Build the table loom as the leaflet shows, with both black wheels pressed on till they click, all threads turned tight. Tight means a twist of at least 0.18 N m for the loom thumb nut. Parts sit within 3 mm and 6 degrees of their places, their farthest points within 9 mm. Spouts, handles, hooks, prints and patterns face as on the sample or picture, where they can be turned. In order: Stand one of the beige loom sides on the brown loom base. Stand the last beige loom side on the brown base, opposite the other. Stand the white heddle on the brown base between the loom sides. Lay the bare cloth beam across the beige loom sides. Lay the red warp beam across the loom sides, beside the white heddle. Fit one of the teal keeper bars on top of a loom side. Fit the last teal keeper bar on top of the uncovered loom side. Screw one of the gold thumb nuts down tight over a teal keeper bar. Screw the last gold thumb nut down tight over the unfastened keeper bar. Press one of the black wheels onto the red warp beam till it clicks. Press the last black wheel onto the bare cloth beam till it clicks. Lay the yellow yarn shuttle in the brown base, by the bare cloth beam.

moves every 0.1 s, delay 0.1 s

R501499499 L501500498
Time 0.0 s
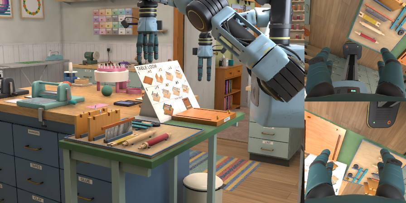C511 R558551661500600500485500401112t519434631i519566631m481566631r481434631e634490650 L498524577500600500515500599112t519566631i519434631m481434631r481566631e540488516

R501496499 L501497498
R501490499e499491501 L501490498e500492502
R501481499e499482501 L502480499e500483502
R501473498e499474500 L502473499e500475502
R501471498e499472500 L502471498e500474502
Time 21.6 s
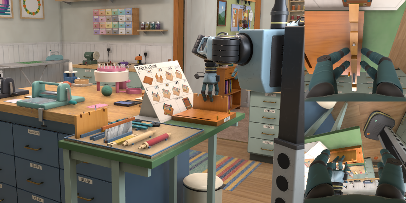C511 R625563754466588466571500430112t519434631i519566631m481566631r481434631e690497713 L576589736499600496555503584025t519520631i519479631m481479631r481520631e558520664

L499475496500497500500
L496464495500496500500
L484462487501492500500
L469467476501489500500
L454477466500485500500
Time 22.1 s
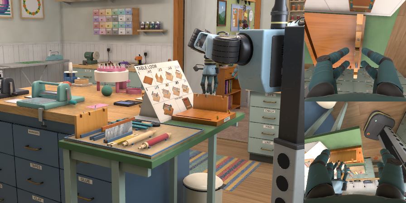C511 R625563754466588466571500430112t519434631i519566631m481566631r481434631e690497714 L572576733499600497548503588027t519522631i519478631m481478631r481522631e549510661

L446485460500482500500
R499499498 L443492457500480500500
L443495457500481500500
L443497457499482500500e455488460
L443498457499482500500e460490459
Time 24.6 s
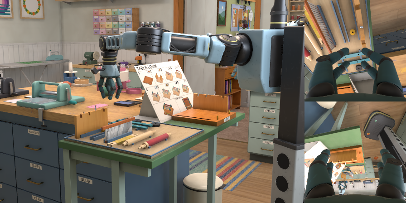C511 R625563753466588466571500430112t519434631i519566631m481566631r481434631e690497714 L454570650501600501430500571028t519522631i519478631m481478631r481522631e500511587

L457504467499484501500
L465506473499489501500
L477509482500493501500
L488511490500495501500
L496510495
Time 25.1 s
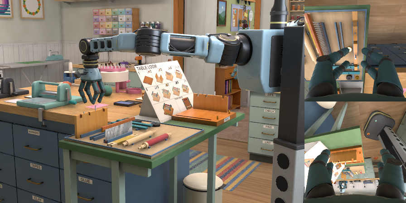C511 R625563753466588466571500430112t519434631i519566631m481566631r481434631e690497714 L439573638501600501417500556028t519522631i519478631m481478631r481522631e499512591

hold
hold
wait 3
L502499500
L503499501
hold
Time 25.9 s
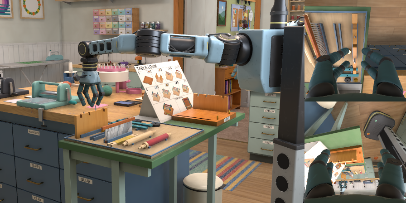C511 R625563753466588466571500430112t519434631i519566631m481566631r481434631e690497714 L438575638500600501416500555028t519522631i519478631m481478631r481522631e499513591

hold
hold
L502506499
L502515499
L503524499
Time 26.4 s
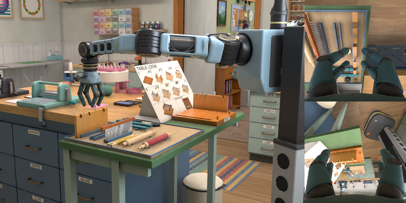C511 R625563753466588466571500430112t519434631i519566631m481566631r481434631e690497714 L438577638500600501416500555028t519522631i519478631m481478631r481522631e499514591

L503529499
L502527499
L502522500500499501500t500496500i500504500m500504500r500495500
L502513500
L502506499t500496500r500495500
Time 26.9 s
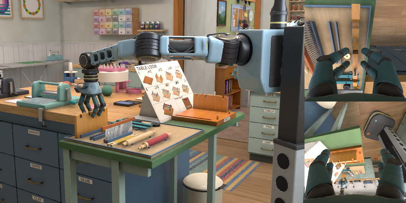C511 R625563753466588466571500430112t519434631i519566631m481566631r481434631e690497714 L439587638500600500416500554024t519520631i519480631m481480631r481520631e499516592

L501501499500500500500t500496500i500504500m500504500r500495500
L501500499t500496500i500504500r500495500
Lt500496500m500504500r500495500
Lt500496500i500504500m500504500r500495500
Lt500496500i500504500r500495500
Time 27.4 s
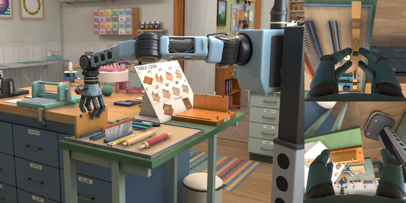C511 R625563753466588466571500430112t519434631i519566631m481566631r481434631e690497714 L439588638500600500416500554012t519514631i519486631m481485631r481513631e499517593

Lt500496500m500504500r500498500
Lt500499500i500501500m500501500r500498499
Lt500486493i500523489m500523489r500476487
Lt500472482i500541470m500540470r500459468
Lt500465473i500548453m500548453r500452451
L502494500500501500500r500453452
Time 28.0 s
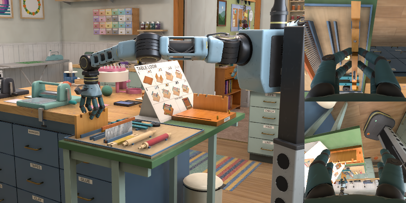C511 R625563753466588466571500430112t519434631i519566631m481566631r481434631e690497714 L439589638500600500416500554005t519510630i519488631m481488630r481510630e499517593

L502487500500503500500t500467475r500454453
L509482502500506500500
L522481506500508501500
L538484512500512500500
L552486517500519500500
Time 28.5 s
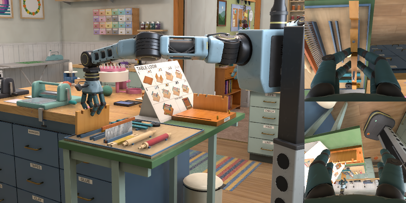C511 R624563754466588466571500430112t519434631i519566631m481566631r481434631e690497714 L441584639500600500419500559004t519509629i519489630m481489630r481509630e499516590

L560488520500524500500
L564490522500525500500
L566492522500524499500
L566493523500523499500
L566493524500522499500e501495502
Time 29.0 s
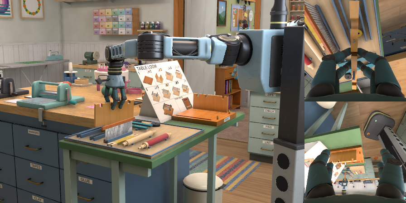C511 R625563753466588466571500430112t519434631i519566631m481566631r481434631e690497714 L465580647499600500441499581004t519509629i519489630m481489630r481509630e501516579

L565494525500522499500
L565494526500522499500t500468476i500547452
L564495528500523499500
L564495529500523499500
L563496530500523499500
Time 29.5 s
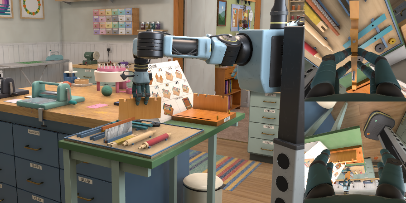C511 R625563753466588466571500430112t519434631i519566631m481566631r481434631e690497714 L494577659498600500473499596004t519509629i519489630m481489630r481509630e500513584

L563496532500523499500e498484541
L562496533500523499500e500482545
L561497535500524499500e503483551
L559497536500524499500e507485555
L559498538500524499500e511488558
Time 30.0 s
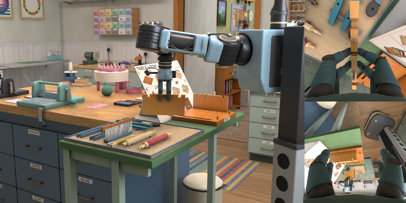C511 R625563754466588466571500430112t519434631i519566631m481566631r481434631e690497714 L517576672498600500503500600004t519509629i519489630m481489630r481509630e500508599

L558498538500525499500e515490559
L556499537500526499500e518493556
L552501535500526499500e521496553
L545504530500522499500
L536507524500516499500t500469477m500547453
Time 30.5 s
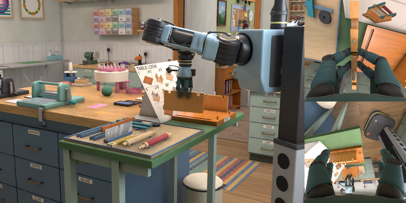C511 R625563754466588466571500430112t519434631i519566631m481566631r481434631e690497714 L543576689498600499542501591004t519509629i519489630m481489630r481509630e508503626

L525510516501509499500
L514512508501506499500
L505511502
hold
hold
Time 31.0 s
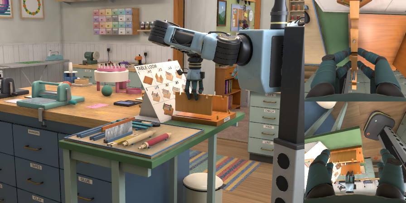C511 R625563754466588466571500430112t519434631i519566631m481566631r481434631e690497713 L551580695499600499553501585004t519509629i519489630m481489630r481509630e511505633

hold
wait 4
L499500498
hold
hold
hold
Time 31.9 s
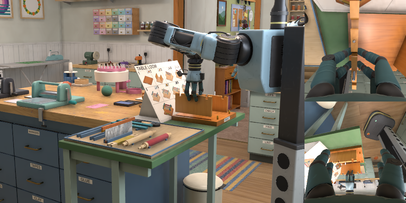C511 R625563754466588466571500430112t519434631i519566631m481566631r481434631e690497714 L550581695499600500553501585004t519509629i519489630m481489630r481509630e511505632

L500503498498501500500
L499506497496501501500
L499508497496501501500
L499507498t500469478i500547451m500547452r500454454
L500506498
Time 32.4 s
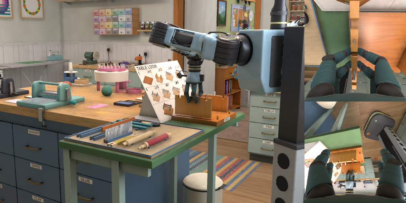C511 R625563754466588466571500430112t519434631i519566631m481566631r481434631e690497714 L550584694498600496554504584004t519509629i519489630m481489630r481509630e512507634

L500504499
L500503499
L500502499
hold
hold
L500502499
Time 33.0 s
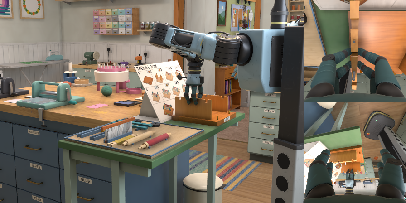C511 R625563754466588466571500430112t519434631i519566631m481566631r481434631e690497714 L550585694498600496554504584004t519509629i519489630m481489630r481509630e512507634

L500504499
L501506499
L501508499
L500509499
L500510498
L499511498
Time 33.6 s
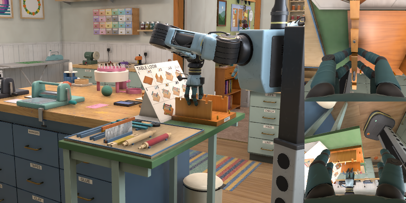C511 R625563753466588466571500430112t519434631i519566631m481566631r481434631e690497714 L551586694498600496554504584004t519509629i519489630m481489630r481509630e512508635

L499512498
L500512498
L500512498
L500513498t500467475i500546454m500546454r500454453
L500515498
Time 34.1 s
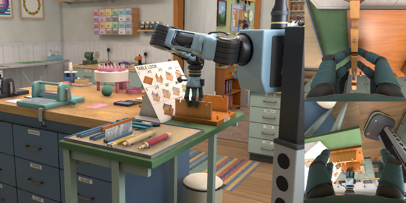C511 R625563753466588466571500430112t519434631i519566631m481566631r481434631e690497714 L551588694498600496554504584004t519509629i519489630m481489630r481509630e512509635

L500517498
hold
L499500500500500500500
L499500499
hold
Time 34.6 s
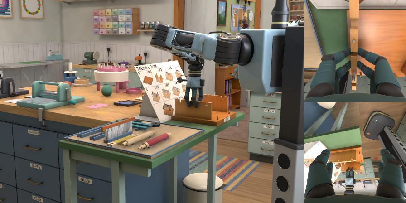C511 R625563753466588466571500430112t519434631i519566631m481566631r481434631e690498714 L551588695498600496554505584004t519509629i519488630m481488630r481509630e513509636

hold
hold
hold
L500499499
hold
hold
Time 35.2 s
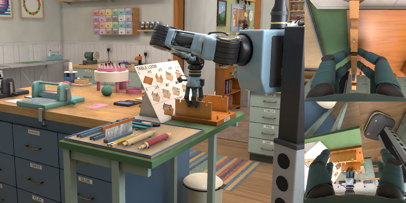C511 R625563754466588466571500430112t519434631i519566631m481566631r481434631e690497714 L551588695498600496554505584004t519509629i519488630m481488630r481509630e512509635

hold
L500500499t500472480i500543463m500543463r500458462
Lt500487493i500522488m500522488r500479488
L499501499t500501500i500499500m500499500r500501500
Lt500503500i500497500m500497500r500503500
Lt500504500i500496500m500496500r500504500
Lt500507501i500494500m500494500r500509500
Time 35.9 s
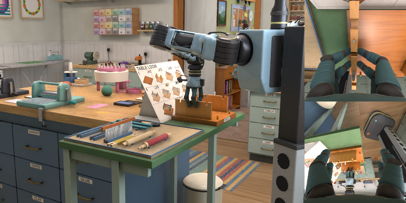C511 R625563754466588466571500430112t519434631i519566631m481566631r481434631e690497714 L550588695498600496554504584011t519512629i519485630m481485630r481512630e512509635

Lt500508502i500494501m500494501r500509501
L500500498i500496501m500496501
Lr500503501
hold
L500499499
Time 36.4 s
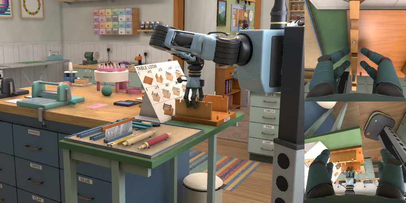C511 R625563754466588466571500430112t519434631i519566631m481566631r481434631e690497714 L550589694498600496554504584024t519520631i519480631m481479631r481520631e512509635

L500493499500499500500
L500485499500498500500
L499473497500497500500
L497463495500495500500
L487463488501487500500
L474472478501476501500
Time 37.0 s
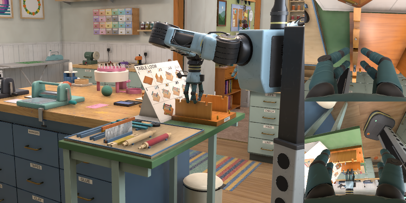C511 R625563754466588466571500430112t519434631i519566631m481566631r481434631e690497714 L550581694498600496551504586024t519520631i519480631m481479631r481521631e512506633

L461486467501465501500
L452497460502459501500
L448504455502459501500e479506441
L447506452501463501500e483509439
L447506451501467501500e488512437
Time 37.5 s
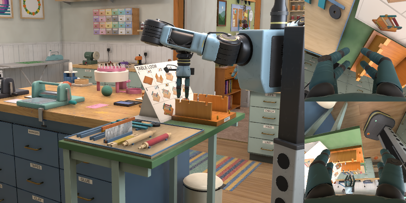C511 R625563754466588466571500430112t519434631i519566631m481566631r481434631e690497714 L534575682498600499507501600024t519520631i519480631m481479631r481521631e503504614

L448505450500470501500
L448505450500473500500
L448504449500475500500
L448503449500477501500
L449503448500479501500
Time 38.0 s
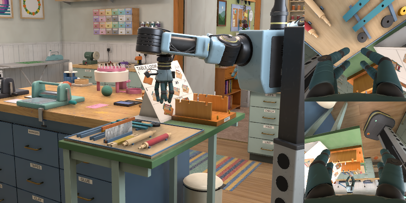C511 R625563754466588466571500430112t519434631i519566631m481566631r481434631e690498714 L510577659499600500461500592024t519520631i519480631m481479631r481521631e501514581

R501500499 L449502448500480501500
L449502448500480501500
L449502448500480501500
L449502448500480501500e518520469
L451502450500478501500e516519476
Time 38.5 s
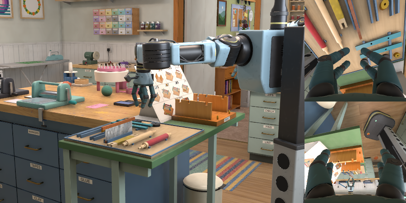C511 R625563753466588466571500430112t519434631i519566631m481566631r481434631e690498714 L490577641499600501438498578024t519520631i519480631m481479631r481521631e506523565

L454503453500478500500
L461506459500482500500
L468509466500488501500
L479511477499493501500
L489513488499495501500
